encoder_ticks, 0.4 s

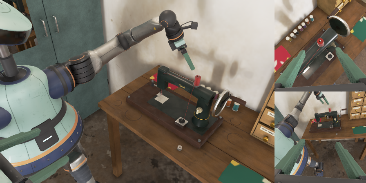R joints 82 37 -36 92 -48 90 -13, 376 -73 518, -24 87 -43, 94 11 -32, 80. L joints 108 106 -71 104 -108 103 37, 293 631 378, 34 37 -87, 74 -67 0, 80. Torso joints 353. Camera 728 -172 928, -53 57 -63, 73 68 0
2982,2471,1638,3099,1502,3072,1904,80,3273,3256,1240,3232,824,3222,2472,80,353

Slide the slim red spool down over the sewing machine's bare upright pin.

done
